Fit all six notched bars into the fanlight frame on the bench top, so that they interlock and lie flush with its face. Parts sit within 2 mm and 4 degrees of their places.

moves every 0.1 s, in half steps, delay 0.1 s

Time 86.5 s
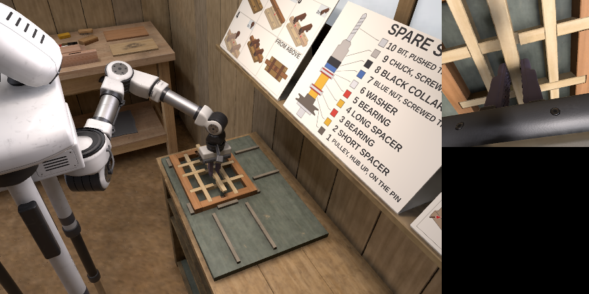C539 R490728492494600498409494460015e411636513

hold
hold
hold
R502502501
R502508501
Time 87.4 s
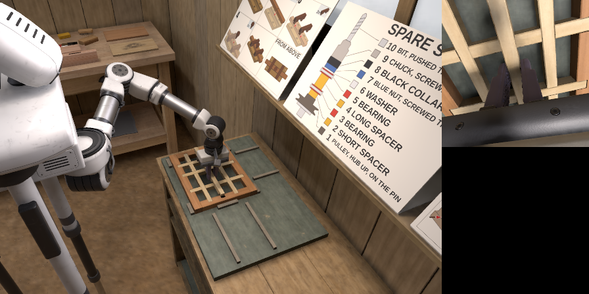C539 R489732492494600498409494460015e412637513

R500512500500500500500
R500512500
R500510500
R500506500
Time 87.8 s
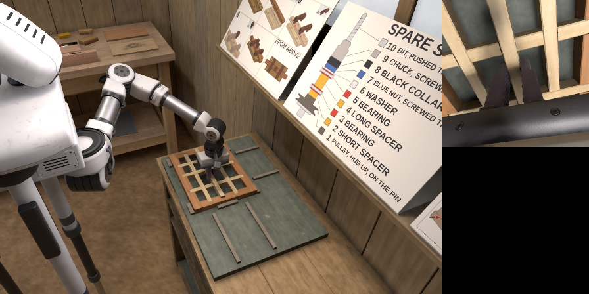C539 R489734492494600497408494460016e412639514

R502504501
R506504502
R507504504
R509504504
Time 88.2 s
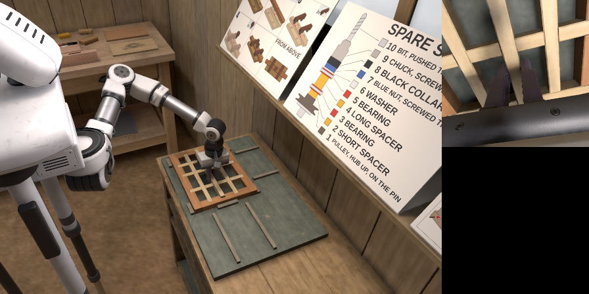C539 R490734492494600498408494460015e413639514

R507504504
R507504504503500495500
R507506504504500491500
R506506502504500491500
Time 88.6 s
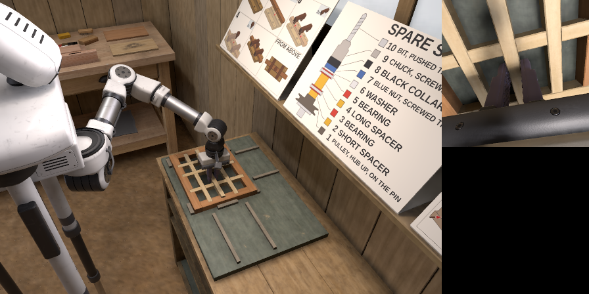C539 R490735493495600499408495460015e413639514

R504508501504500491500
R502510501
R500508500501500496500
hold
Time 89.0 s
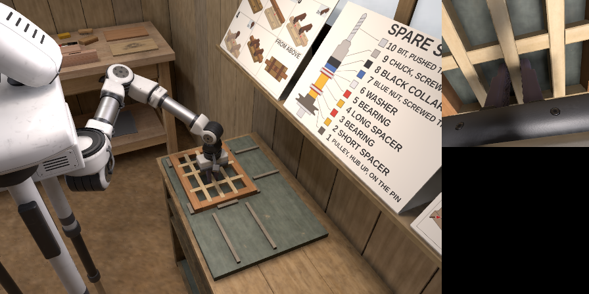C539 R490736493500600501408500460015e411639514

hold
R500502500500500500511
hold
hold
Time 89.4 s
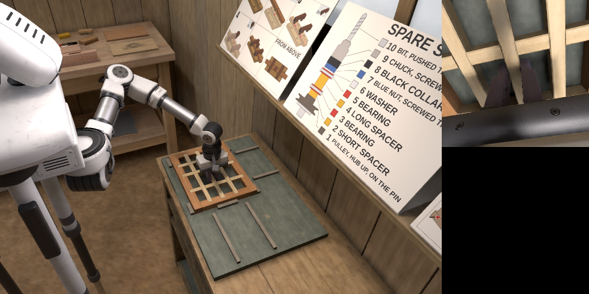C539 R490736493500600501408500460016e411639514

hold
hold
hold
R499476502
R499450502500500500533
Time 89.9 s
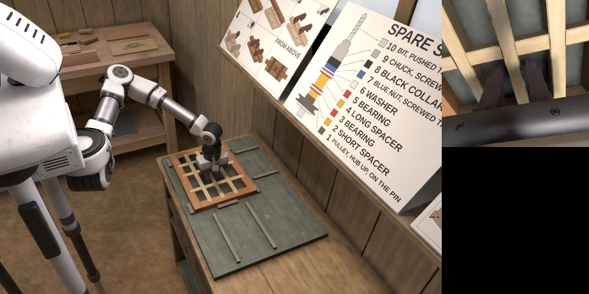C539 R490736493500600501408500460026e411638514

R494430507e468482496
R487420519e453494498
R468416543e428498498
R452416566e417502495
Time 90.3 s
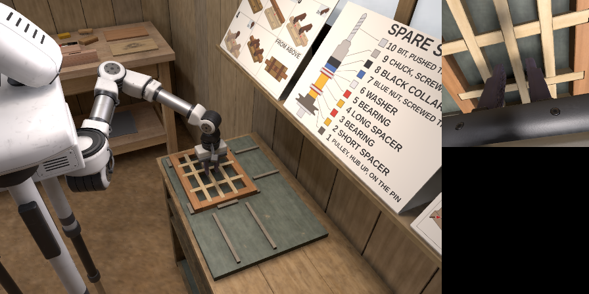C539 R488721495500600501408501460042e401635513

R440416579e412494487
R437418583e420486481
R450430563
R469448539e468494489
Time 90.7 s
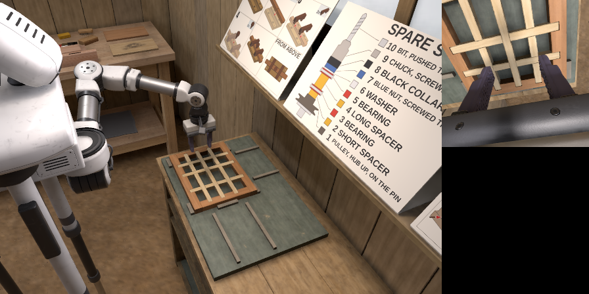C539 R476703512501600501408501460059e384633510

R487474519499500502500e486506498
R496492507
hold
hold
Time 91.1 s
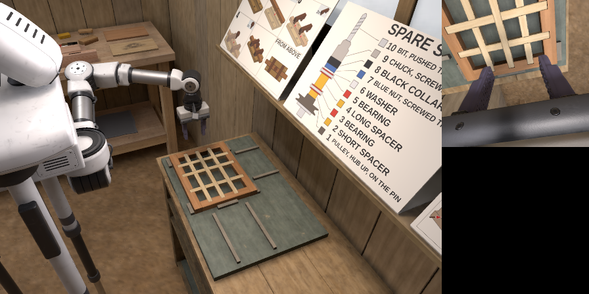C539 R473698515500600500408500461059e383634509

hold
hold
hold
hold
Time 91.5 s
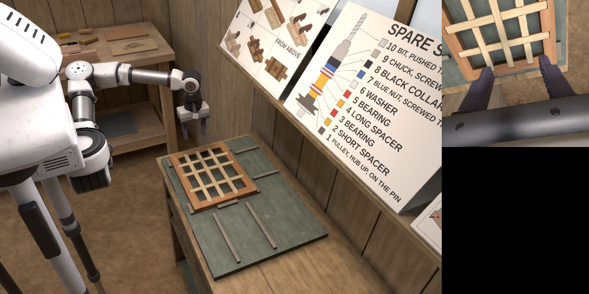C539 R473698515500600500408500460059e383634509

hold
hold
hold
hold
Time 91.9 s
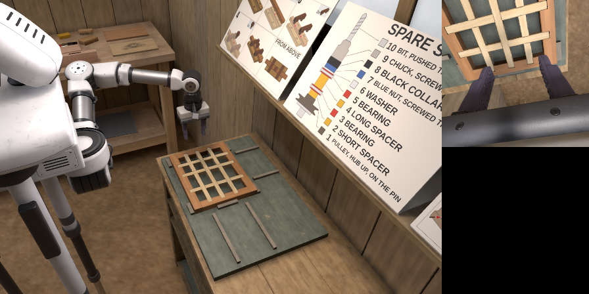C539 R473698515500600500408500460059e383634509

done
